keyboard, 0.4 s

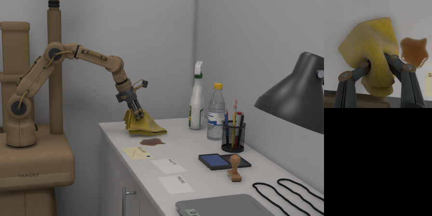R -79 488 1827, 39 90 20, 43 1 -90, 13, tips 0 -13 120, 10 12 122, -10 16 121. Camera 1414, 1 24 97, 100 -3 0

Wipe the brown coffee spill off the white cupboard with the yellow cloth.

> d8 r1 s14 q1 x13 thumb 0 1 0 middle 0 -1 0
